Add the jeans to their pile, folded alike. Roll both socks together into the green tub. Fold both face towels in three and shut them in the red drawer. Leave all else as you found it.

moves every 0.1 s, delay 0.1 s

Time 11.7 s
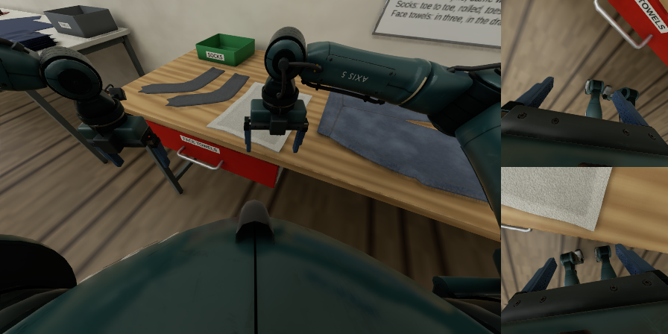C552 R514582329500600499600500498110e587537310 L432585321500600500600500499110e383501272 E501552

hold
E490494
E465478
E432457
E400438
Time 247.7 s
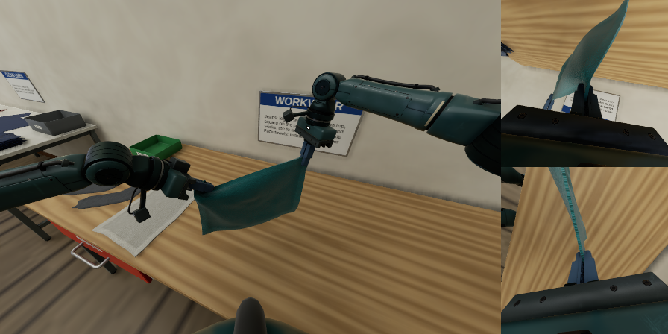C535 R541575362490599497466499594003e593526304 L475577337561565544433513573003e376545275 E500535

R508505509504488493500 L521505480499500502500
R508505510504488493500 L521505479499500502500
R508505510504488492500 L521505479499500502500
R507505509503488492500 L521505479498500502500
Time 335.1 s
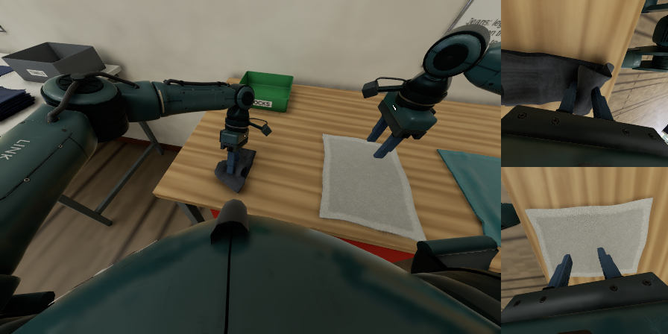C552 R581581330500600500513500599048e630534272 L486609334487590458474456414032e437540312 E495552

L502499508515500495500
L503500509514500496509
L503500509513500496500
L503500510513500496509e489491497
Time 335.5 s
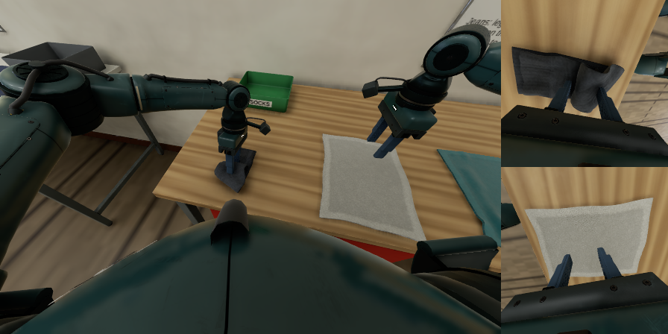C552 R581581330500600500513500599048e630534272 L487609337494597478472477407053e429536311 E495552

L503500510514500496500e490490497
L503501510513500496500e490494497
L502500508511500496500e490495497
L501498506510500497500
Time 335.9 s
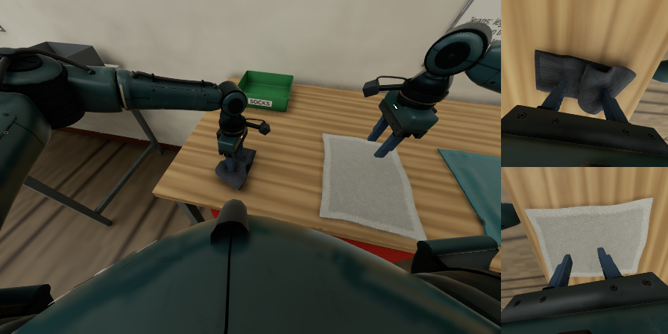C552 R581581330500600500513500599048e630534272 L488608342499600498471498404062e425532310 E495552

L500485501509500497500
L499473496509500497500
L496476488507500498500
L495486482505500499500
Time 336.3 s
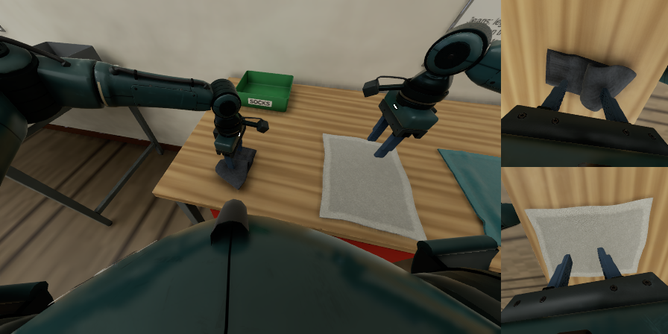C552 R581581330500600500513500599048e630534272 L488603342504599512471513405062e420527308 E495552

L494492479504500499500
L494494480504500499500e488489493
L496496487
hold
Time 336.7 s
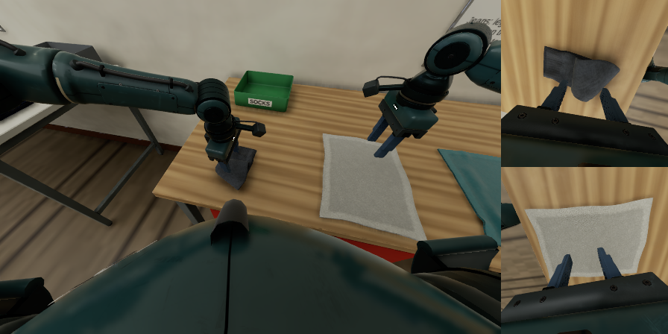C552 R581581330500600500513500599048e630534272 L486598334506598519472520406062e414522305 E495552

hold
L500501500
hold
hold
hold
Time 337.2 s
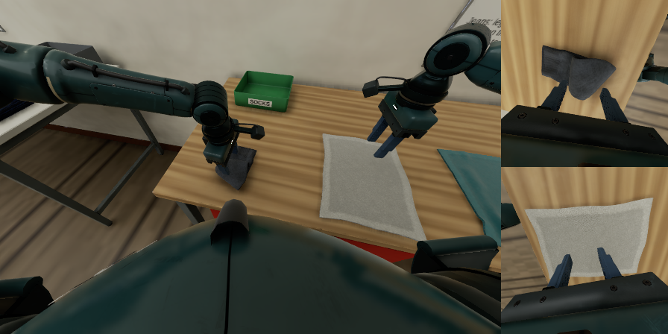C552 R581581330500600500513500599048e630534272 L486598333506598520472521406062e413522305 E495552

L498506497501504500503
L497511495501508499506
L496514494501509499500
L497515494501508499500
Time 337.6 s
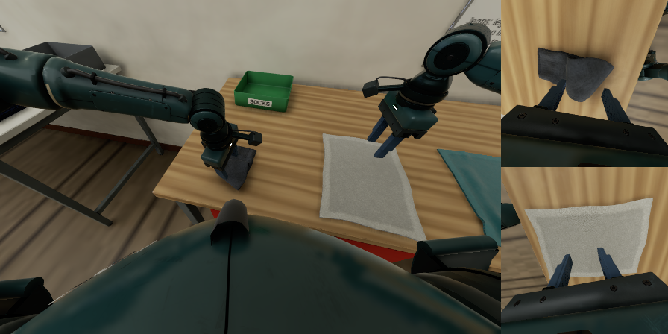C552 R581581330500600500513500599048e630534272 L485601332508598520465522409068e412523304 E495552

L498518496501505500500
L499521498
L500523499500501500500
L500522500500500500490
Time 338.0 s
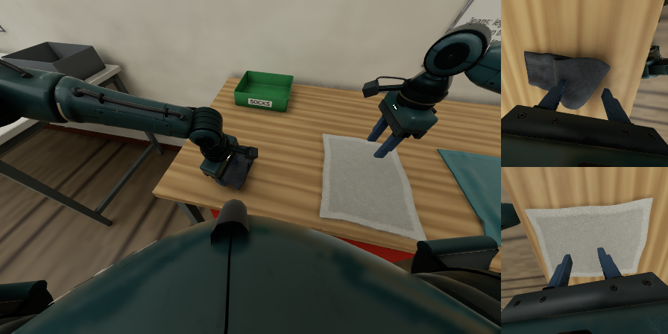C552 R581581330500600500513500599048e630534272 L484609330509597521459523411068e410527304 E495552

L501514502501500499500
L502505504503500498483
L502502504503500498500
L502502504503500499490
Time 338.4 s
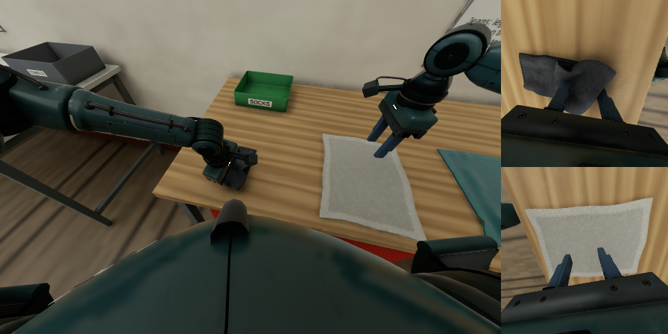C552 R581581330500600500513500599048e630534272 L485613331511596524460526412048e411531305 E495552

L502502505503500499490e503499501
L502503504503500499490
L502503505504500498490
L502503505506500497490
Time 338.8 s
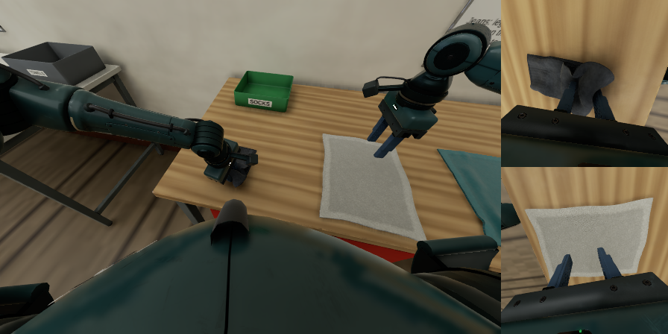C552 R581581330500600500513500599048e630534272 L486613334513595529460532414030e411531305 E495552

L502503506507499497490
L502503505506500497490
L501503503503500498490
L500504501501500499491
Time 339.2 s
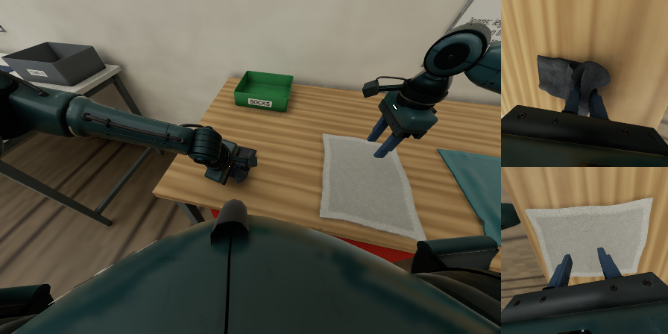C552 R581581330500600500513500599048e630534272 L487613336518591538462542418016e410532305 E495552

L500504500500500500492
L500504500499500500493
L500504500499500500493
L499504500499500500493
hold
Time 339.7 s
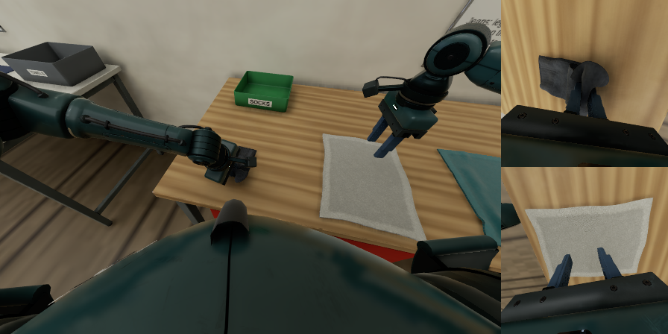C552 R581581330500600500513500599048e630534272 L487613336518590539462543418013e409533305 E495552

hold
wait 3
L498499497496499503500
L497496492492499504500
L495496484491499504500
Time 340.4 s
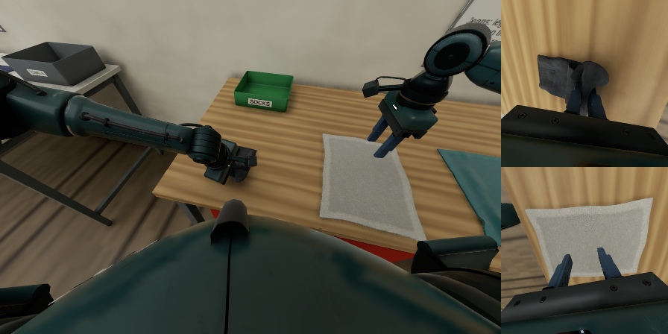C552 R581581330500600500513500599048e630534272 L486612335516592536462540417013e409532305 E495552

L492496477492499503500
L491497474493499503500e496491497
L491497476493499504500
L494494483490499505500
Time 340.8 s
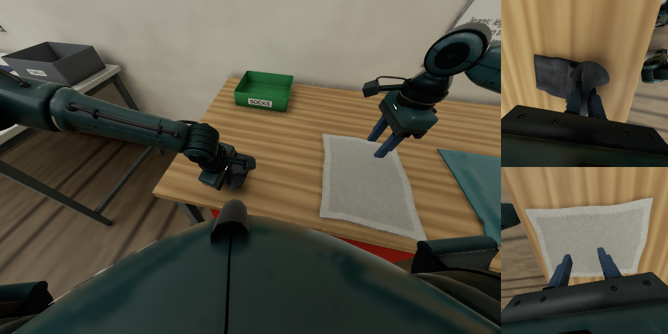C552 R581581330500600500513500599048e630534272 L483611326512596526461529412013e409529304 E495552

L497491491487498506500
L500491500486497506500
L501492504487497505500
L502493505487498505500
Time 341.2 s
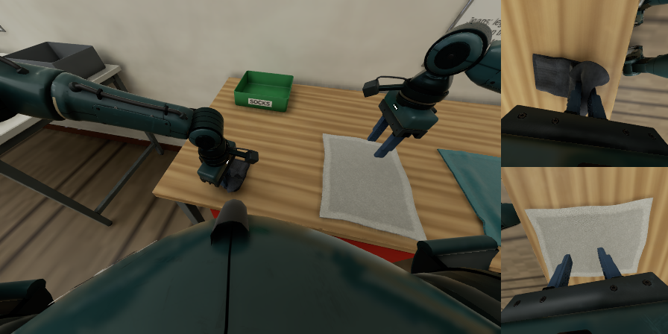C552 R581581330500600500513500599048e630534272 L482607323503600508463509408013e411526305 E495552

L502493506487498505500
L502495508486497505500
L503497509486497505500
L503498510485497506500
